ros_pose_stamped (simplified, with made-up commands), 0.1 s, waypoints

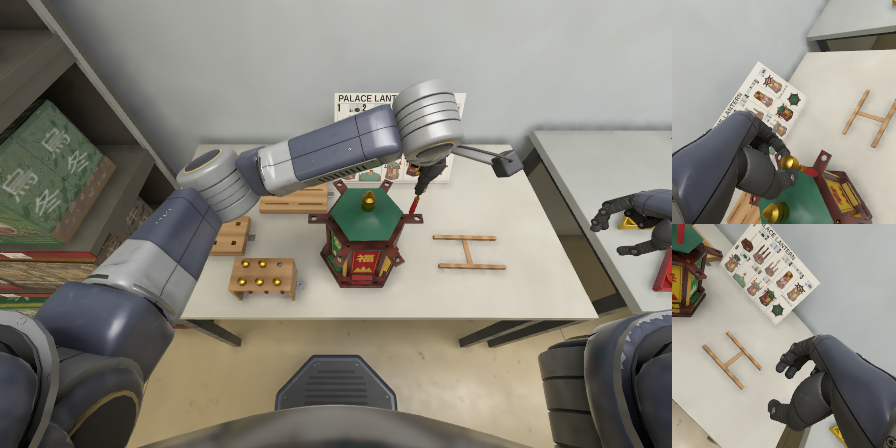R 343 -507 333, 0 0 -100, 97 25 0, 36, tips 14 21 124, 24 72 125, 6 72 125, -9 40 66, -21 39 60. L 448 -172 359, 0 1 -100, -87 50 0, 7, tips 15 -31 124, 15 -62 126, 6 -45 63, -11 -43 56, -22 -42 51. Base. Head 0 57. Camera 103 -3 754, 54 0 -84, 0 -100 0
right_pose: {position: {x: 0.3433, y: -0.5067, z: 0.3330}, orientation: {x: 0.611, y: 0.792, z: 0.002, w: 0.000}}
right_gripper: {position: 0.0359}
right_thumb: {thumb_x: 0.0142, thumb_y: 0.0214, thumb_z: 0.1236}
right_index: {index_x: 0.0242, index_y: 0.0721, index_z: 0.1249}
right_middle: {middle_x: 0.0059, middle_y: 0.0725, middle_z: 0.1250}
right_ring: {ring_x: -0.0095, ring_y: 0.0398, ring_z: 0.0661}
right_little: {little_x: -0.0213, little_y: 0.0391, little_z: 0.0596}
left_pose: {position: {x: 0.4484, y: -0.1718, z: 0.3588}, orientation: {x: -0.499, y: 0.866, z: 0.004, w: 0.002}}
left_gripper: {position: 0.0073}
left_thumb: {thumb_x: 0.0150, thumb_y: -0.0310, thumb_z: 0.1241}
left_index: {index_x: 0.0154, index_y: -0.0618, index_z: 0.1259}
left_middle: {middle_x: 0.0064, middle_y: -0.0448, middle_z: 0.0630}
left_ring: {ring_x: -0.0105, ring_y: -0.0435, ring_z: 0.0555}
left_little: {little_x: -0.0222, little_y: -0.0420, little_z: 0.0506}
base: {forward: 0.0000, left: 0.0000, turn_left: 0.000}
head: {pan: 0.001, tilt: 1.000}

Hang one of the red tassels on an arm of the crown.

right_pose: {position: {x: 0.3432, y: -0.5067, z: 0.3329}, orientation: {x: 0.611, y: 0.792, z: 0.003, w: 0.000}}
right_gripper: {position: 0.0362}
right_thumb: {thumb_x: 0.0143, thumb_y: 0.0215, thumb_z: 0.1237}
right_middle: {middle_x: 0.0057, middle_y: 0.0716, middle_z: 0.1249}
right_ring: {ring_x: -0.0096, ring_y: 0.0399, ring_z: 0.0653}
right_little: {little_x: -0.0208, little_y: 0.0391, little_z: 0.0591}
left_pose: {position: {x: 0.4707, y: -0.2036, z: 0.3219}, orientation: {x: -0.499, y: 0.867, z: 0.003, w: 0.004}}
left_gripper: {position: 0.0000}
left_thumb: {thumb_x: 0.0162, thumb_y: -0.0424, thumb_z: 0.1207}
left_index: {index_x: 0.0176, index_y: -0.0503, index_z: 0.1214}
left_middle: {middle_x: 0.0064, middle_y: -0.0448, middle_z: 0.0629}
left_ring: {ring_x: -0.0107, ring_y: -0.0437, ring_z: 0.0554}
left_little: {little_x: -0.0214, little_y: -0.0412, little_z: 0.0513}
base: {forward: 0.0001, left: 0.0000, turn_left: 0.000}
head: {pan: 0.003, tilt: 0.998}
